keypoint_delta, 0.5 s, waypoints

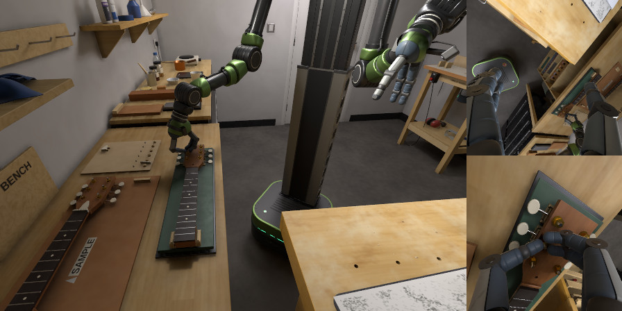R -198 505 785, 11 99 9, 76 -14 63, 2, tips 0 -10 130, 12 8 131, -12 11 132. L 397 208 573, -24 96 -17, -78 -29 -56, 126, tips 0 75 145, 12 -74 147, -12 -74 147. Base. Camera 557, -1 56 83, 100 2 0

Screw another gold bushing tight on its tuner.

R503501515507500490507501454t500505496i500498498m500494497 L500500500499500501499500501 B500500500
